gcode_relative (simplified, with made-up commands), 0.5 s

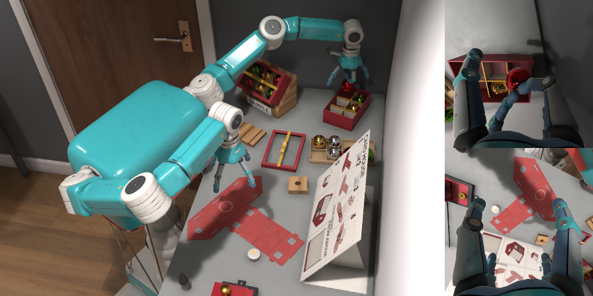R 351 38 267, 0 0 -100, 0 100 0, 126, tips 0 -73 123, 72 0 123, 0 72 123, -72 0 123. L 328 766 114, 0 0 -100, -77 64 0, 3, tips 0 8 111, 76 0 121, 0 -8 111, -76 0 122. Base. Camera 1026 -685 1341, -50 51 -70, 78 62 -9

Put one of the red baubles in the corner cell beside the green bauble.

T2 G91 G1 X0.3 Y1.0 Z-50.8 A0.0 B0.0 C0.0 S0.0
